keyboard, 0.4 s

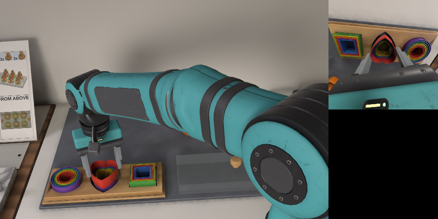R -191 670 729, 0 100 0, -94 0 -34, 67. Camera 734, -3 57 82, 100 6 0

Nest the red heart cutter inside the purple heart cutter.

> a1 f10 x10
